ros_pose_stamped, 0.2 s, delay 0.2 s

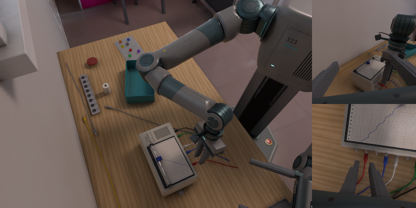R 551 -130 92, 21 3 -98, -51 -85 -14, 24. L 616 32 287, 17 -97 -16, -98 -18 6, 128. Base. Camera 892 -102 948, -44 -32 -84, -57 82 -1
right_pose: {position: {x: 0.5506, y: -0.1300, z: 0.0922}, orientation: {x: -0.956, y: 0.273, z: -0.098, w: 0.043}}
right_gripper: {position: 0.0239}
left_pose: {position: {x: 0.6162, y: 0.0319, z: 0.2872}, orientation: {x: 0.598, y: -0.473, z: 0.483, w: 0.431}}
left_gripper: {position: 0.1280}
base: {forward: 0.0000, left: 0.0000, turn_left: 0.000}

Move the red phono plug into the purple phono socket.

right_pose: {position: {x: 0.5645, y: -0.1385, z: 0.0652}, orientation: {x: -0.960, y: 0.270, z: -0.019, w: 0.069}}
left_pose: {position: {x: 0.6163, y: 0.0316, z: 0.2872}, orientation: {x: 0.598, y: -0.473, z: 0.483, w: 0.430}}
base: {forward: 0.0000, left: 0.0002, turn_left: 0.000}
